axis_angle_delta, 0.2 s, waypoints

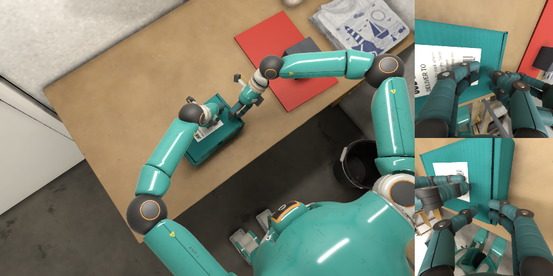R 517 -101 99, -5 53 -85, 9 -84 -53, 17, tips 0 -19 145, 12 15 145, -12 15 146. L 552 -50 103, 6 -46 -88, 10 -88 47, 9, tips 0 12 145, 12 -15 148, -12 -14 148. Base. Camera 290 181 1112, 20 -15 -97, -58 -81 0

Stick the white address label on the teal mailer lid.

right position: 0.0 0.1 -0.5; rotation: 0.79 0.55 0.27 0.3; gripper: 2.3; thumb: 0.0 0.0 0.0; index: 0.0 0.7 0.2; middle: 0.0 0.7 0.2
left position: -1.4 1.2 -0.8; rotation: -0.28 0.90 -0.33 0.2; gripper: 1.3; thumb: 0.0 0.0 0.0; index: 0.0 0.3 -0.1; middle: 0.0 -0.9 0.4
base: 0.0 0.0 0.0
